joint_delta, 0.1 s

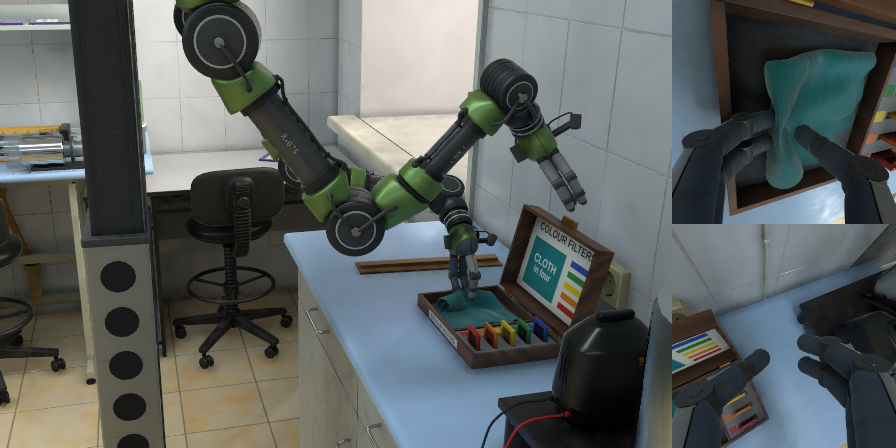R joints 10 29 110 23 -104 97, 670 -325 351, 46 -39 -80, -34 -91 24, 25, tips 0 -22 145, 12 20 147, -12 20 147. L joints -11 26 57 63 -75 90, 615 -30 43, 2 -37 -93, 3 -93 37, 17, tips 0 18 145, 12 -17 146, -12 -16 146. Torso joints 781. Base. Camera -21 -1499 759, 21 92 -33, 98 -22 1

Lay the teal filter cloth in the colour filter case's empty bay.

R500500500500500500499t500500500i500500500m500501500 L500499502499499502499t500501500i500501500m500501500 B500500500
